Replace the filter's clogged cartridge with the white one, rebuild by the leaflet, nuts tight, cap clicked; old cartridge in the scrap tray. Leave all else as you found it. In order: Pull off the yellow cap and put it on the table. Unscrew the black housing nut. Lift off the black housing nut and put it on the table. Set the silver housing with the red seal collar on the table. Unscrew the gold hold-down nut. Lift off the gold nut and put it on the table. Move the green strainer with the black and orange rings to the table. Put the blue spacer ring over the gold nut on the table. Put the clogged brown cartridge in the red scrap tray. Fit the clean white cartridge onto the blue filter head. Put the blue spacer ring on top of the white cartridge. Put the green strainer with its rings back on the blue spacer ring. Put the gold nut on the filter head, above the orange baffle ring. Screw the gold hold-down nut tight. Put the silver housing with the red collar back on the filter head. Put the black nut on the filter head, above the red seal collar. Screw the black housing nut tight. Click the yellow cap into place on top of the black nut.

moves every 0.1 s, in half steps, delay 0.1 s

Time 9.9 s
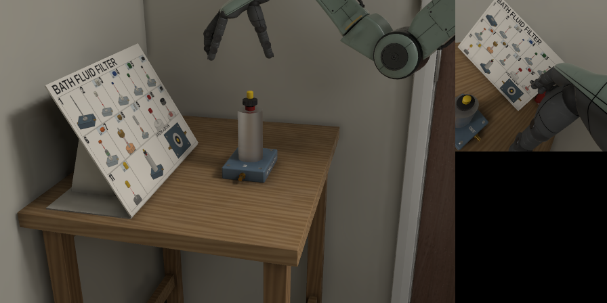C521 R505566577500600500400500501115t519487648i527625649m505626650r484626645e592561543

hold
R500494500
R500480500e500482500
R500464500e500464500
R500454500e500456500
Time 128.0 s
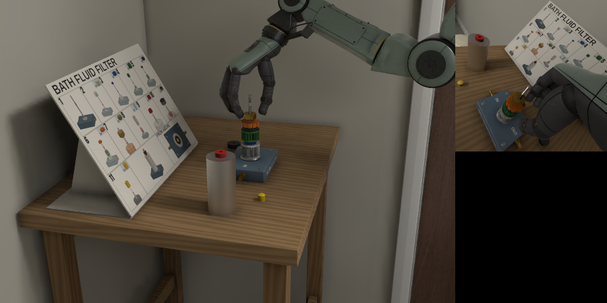C521 R509595557503599489404500474036t519529649i527584650m505584650r484584645e606562528

R497498419
R522500399
R531500397t505504500
R545500436
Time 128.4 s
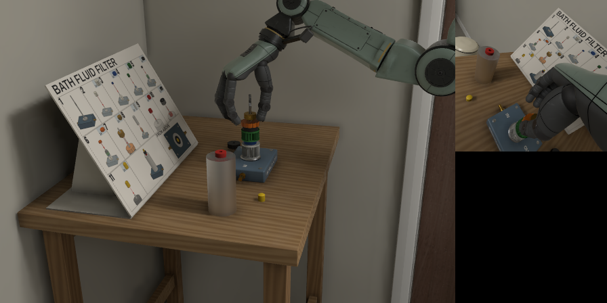C521 R509594539502600491403500474037t518527649i527583650m505583650r484584645e607565522

R559500488t501501500
R535502542
R494502580
R475500603r499499500
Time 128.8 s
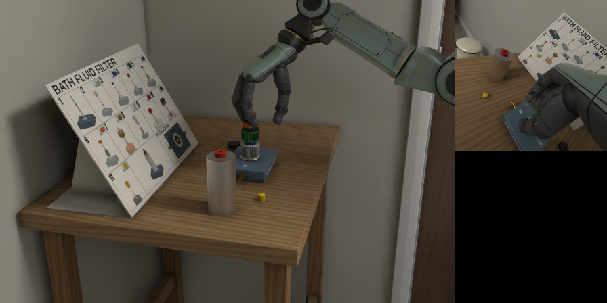C521 R518595538502600490404499473035t520529649i527583650m505583650r486590646e615569517

R475502616r499491499
R466502582r499497500
R445498525
R460496464
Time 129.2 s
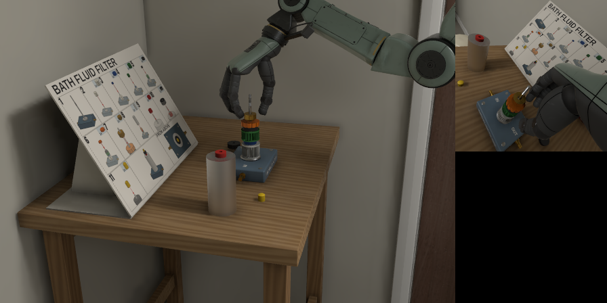C521 R509595557503599490403500474036t520529649i527584650m505584650r484584645e606562528

R497498419
R522500399r501500500
R531500397
R543500437
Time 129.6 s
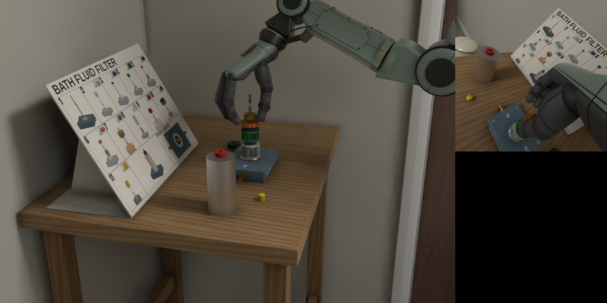C521 R509594539503600491403500474037t519527649i527583650m505583650r484584645e607565522

R557500489
R535502542
R494502580
R475500603r499499500
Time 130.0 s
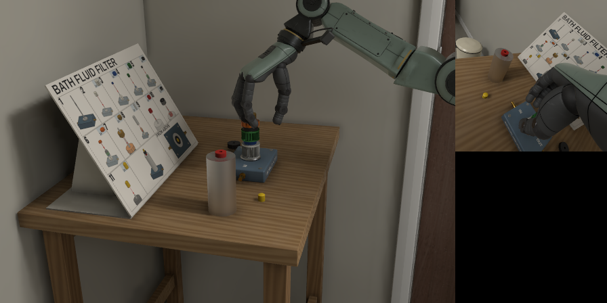C521 R517595538502600490404499473035t519529649i527583650m505583650r486590646e615569517

R477502615r499491498
R466502582r499497499
R445498525
R458496462
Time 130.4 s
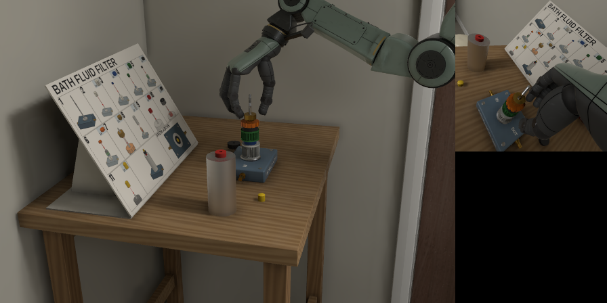C521 R509595557503599490403500474036t519529649i527584650m505584650r484584645e606562528

R497498419r500501500
R524500401
R531500397
R545500436
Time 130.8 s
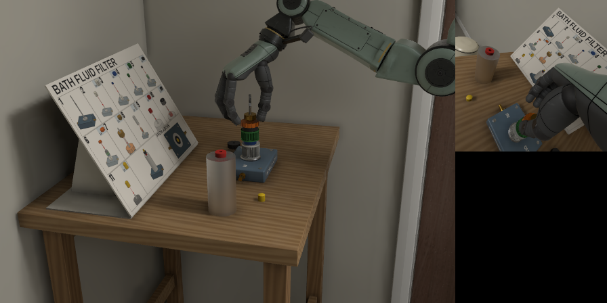C521 R509594539503600491403500474037t519527649i527583650m505583650r483585645e607565522

R557500486
R545502511
R519502510
hold
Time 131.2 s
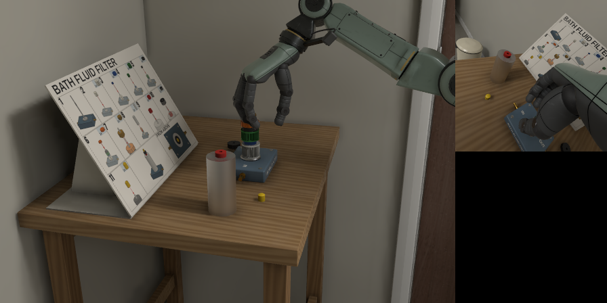C521 R519595535502600491403499474036t519529649i527583650m505583650r483585645e617570516

hold
R485500543
R472500589
R471498612r499496500
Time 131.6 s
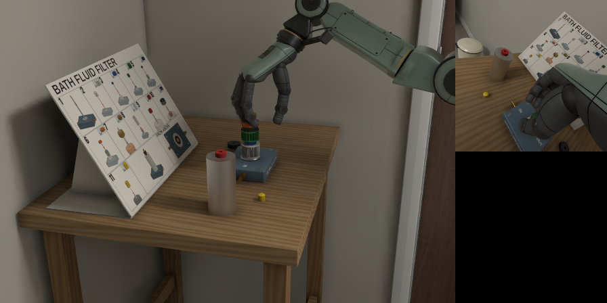C521 R517595540503599490404500473036t519529649i527583650m505583650r485592646e615569518

R476500608r500491499
R460502563m499492498r500498500
R445498504i499492499m500498500
R468498446i500499499m500500501
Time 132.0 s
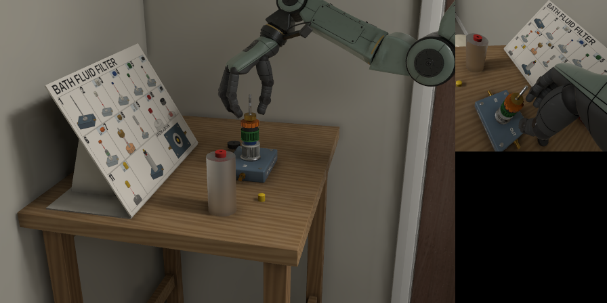C521 R508595557503599489403500474035t520529649i527584650m505583649r484584645e605562529

R508500410m500501500
R530500398i500501500
R536498403
R548500449
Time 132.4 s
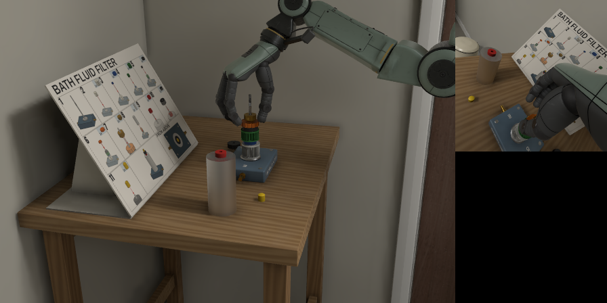C521 R510595538502600491403500474037t519528649i527584650m505584650r484584645e608565521

R552500501
R523500555
R488502589
R473502610
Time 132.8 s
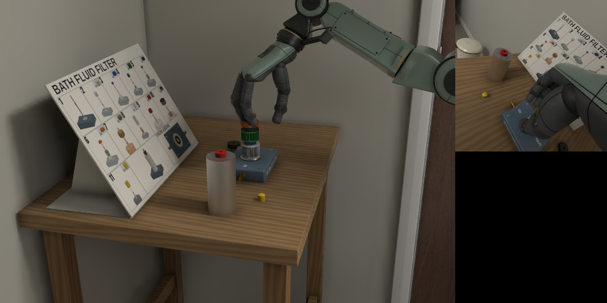C521 R517594540502600491404499473036t519529649i527584650m505584650r485592647e615569518

R476502608r499491498
R460500563m499492499r500498500
R444498507i499492499m500498500
R469498447i500498500
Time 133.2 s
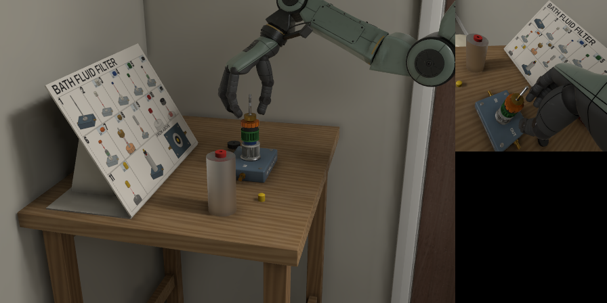C521 R508595557503599490403500474036t519529649i527584650m505583650r483584645e605562529

R506498411
R527498398
R534500403
R549502450
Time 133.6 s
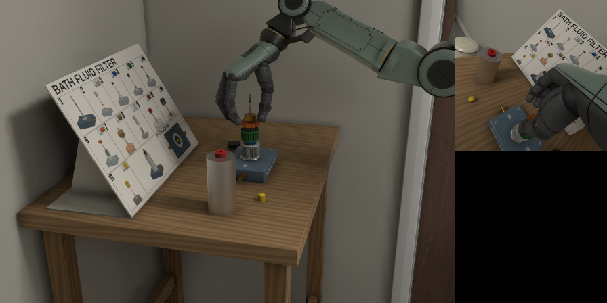C521 R510594538502600491403500474036t519528649i527583650m505583650r484584646e608565521

R555500504
R522500555
R485500588
R471500612
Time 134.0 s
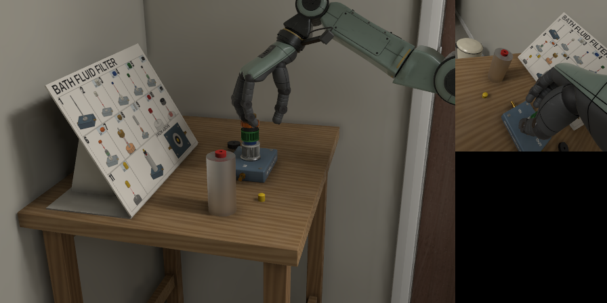C521 R517594539502600490404499473035t519529649i527583650m505583650r486591647e615569518

R474502609r499491498
R459502566m499492498r500498499
R447498510i499492499m500498500
R479496465i500499500r500501500
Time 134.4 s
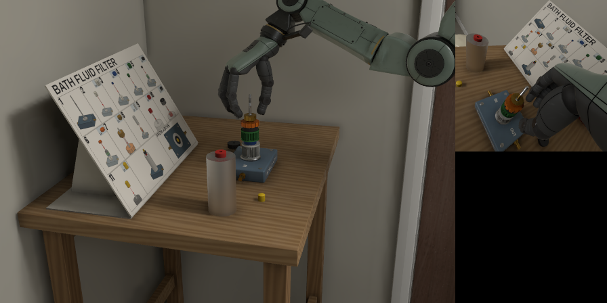C521 R508595557503599489403500474036t520529649i527584650m505583650r484583645e605562529

R521498446504502502500t500502500i500498500m500499500r500499500
R526502460512500505500t500503499i500497499r500498500
R512502486518500505500t501511498i500493499m500497499r500493500
R501502501513504502500t500502500i500497500m500497500r500498500
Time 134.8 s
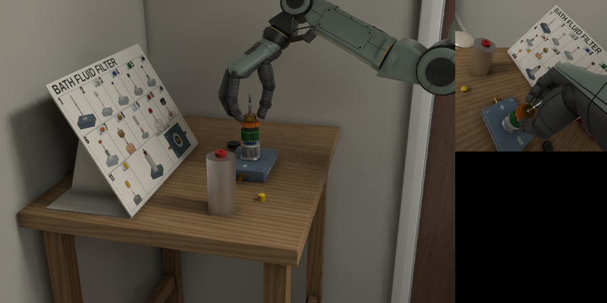C521 R510595548501600496403500474031t520531648i527581650m505582650r484582645e608565523

R497502503504506502500t500502501i500497501m500495501r500497500
R497502500500506500500t499495501i500502500m500496500r500496500
R500502500500508500500m500495500
R501500501500508500500t500502499i500498499m500499499r500495500
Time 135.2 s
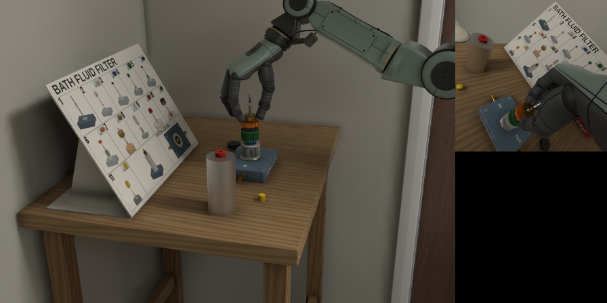C521 R510595548500600500402500479027t520532649i527579650m505577650r484577645e610566521

R501498501500508500500t501517496i500489498m500496498r500496500
R500500500500508500500t503529491i499482495m500494497
R500500500500510500500t503533488i499479493m500492497
R499500501500522500500t504531488
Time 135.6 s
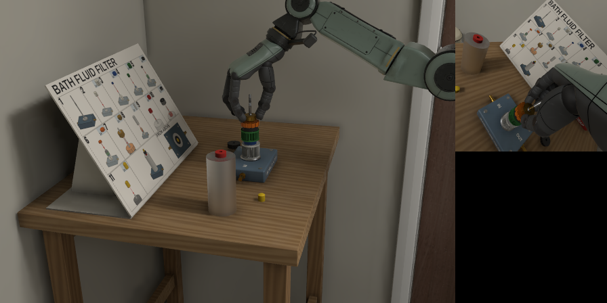C521 R510595548500600500401500485018t519538648i527577650m505573648r484572645e611567520

R499500501500538500500t505531488i499479493m501494498r500499500
R499500501500554500500
R499500501501564499500i499478492
R499500501501566499500t508530488
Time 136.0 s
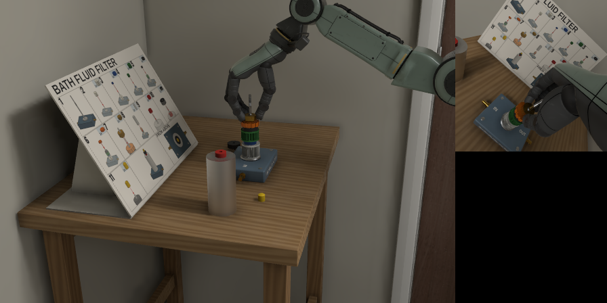C521 R511595549500600499402500518016t516539647i528577650m506572648r484571645e614569516

R499500501503568500500
R499500501503568500500t512530488
R499500501500568500500
R499500501500568500500t514530488
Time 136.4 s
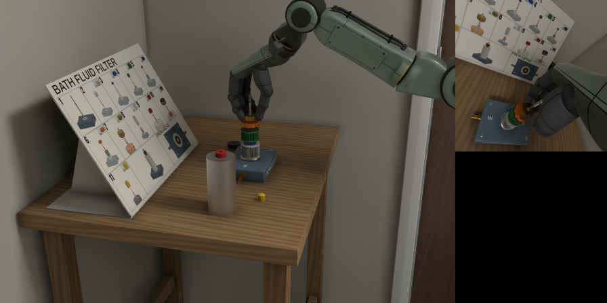C521 R511595548500600500423500564015t513540647i529576650m506571648r484571645e614569510

R497498500501566499500
R496498501501558499500t516530488
R497498503501548499500
R497498503501528499500
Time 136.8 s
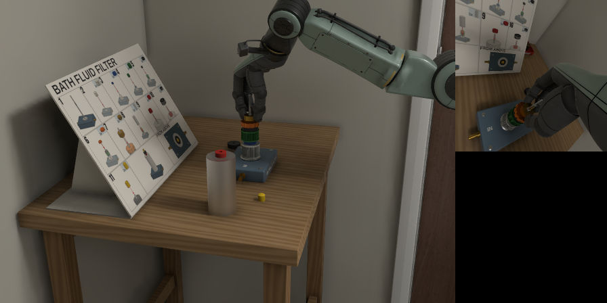C521 R511595548500600500460500592014t513540647i529576650m506569647r484571645e608567508

R492498500t517530488i497478492m499500500
hold
hold
Rt517529489i499480493m500498499
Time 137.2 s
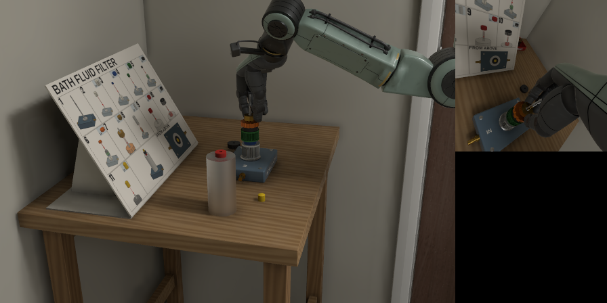C521 R511595549500600501467499595013t513540647i526576650m505568647r484571645e605566507

Rt509514496i500490497m500499500
R492498500t499500500i501500500m500501500
Rt500499500r500501500
R494498500i500501500m500502500
Rt502501500i500501500r500502500
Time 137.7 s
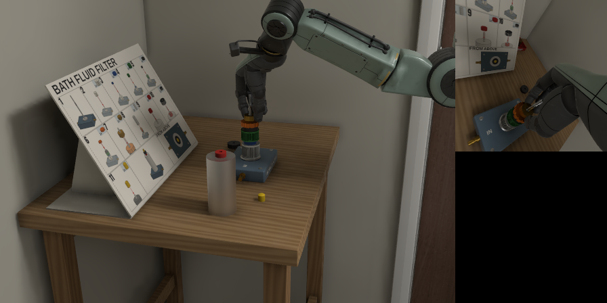C521 R511595549500600501467499595017t511537647i527577650m505569647r484571645e605566507

Rt503500500i500502500m500502500r500502500
Rt504496500i500505500m500507501r500506500
R499500501t507491500i500509500m500514502r500512500
Rt508491501i500506500
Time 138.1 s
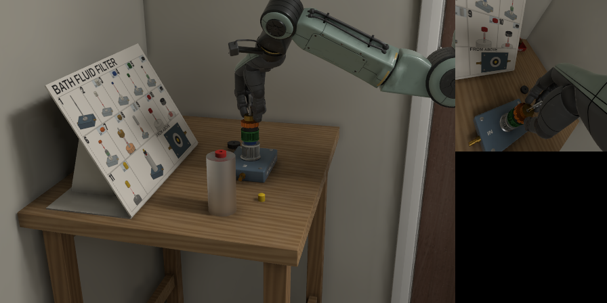C521 R510595548500600501468499595022t513534647i527579650m505572647r484575645e605566507

Rt504495501m500507502
R501496499m500503501r500503500
R501478499t500497500i500504500m500505500r500505500
R500456500t500493500i500507500m500508500r500508500
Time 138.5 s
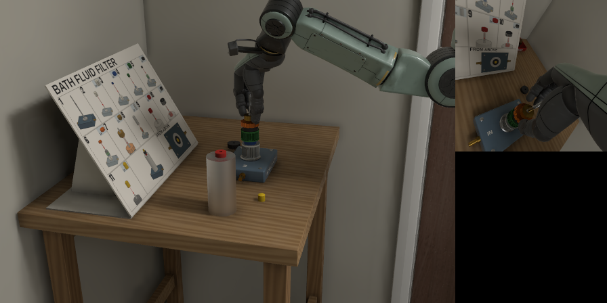C521 R510594549500600500467500595039t519526648i527585650m505584650r484585645e604566507

R497434494t500490500i500510500m500510500r500510500
R495420486499500501500t500489500i500511500m500511500r500511500
R490420471t500490500i500509500m500510500r500509500
R486430454499498501500r500506500
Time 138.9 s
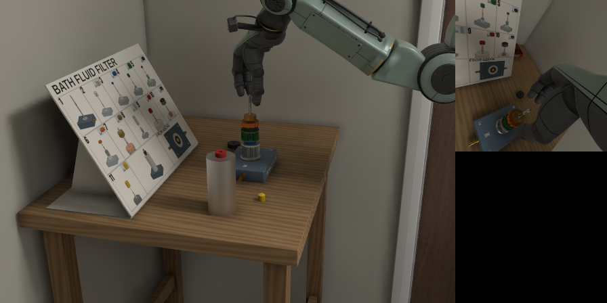C521 R510581547499600500468500595060t519517648i527596650m505596650r484597645e600564508

R479450435498498504500
R474472424497498505500
R473494416497496505500
R472510412495496507500
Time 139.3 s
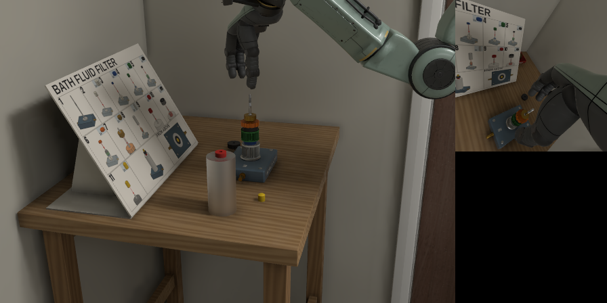C521 R506570534496600499466500594072t519511648i527601650m505602650r484602645e594560503

R474526414495498507500
R473538416498498507500
R476548419498496507500
R477554427495496507500
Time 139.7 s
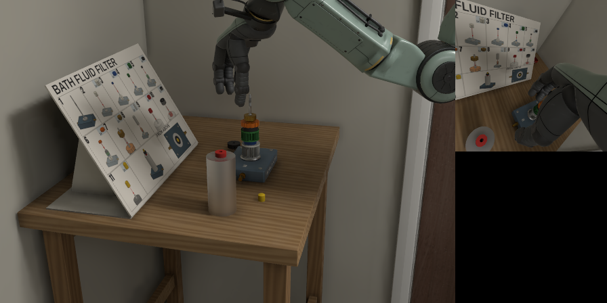C521 R499575514491600497464499593072t519510648i527601650m505602650r484602645e594560495

R481558437495498507500
R486558451
R492552470
R495538486499498501500
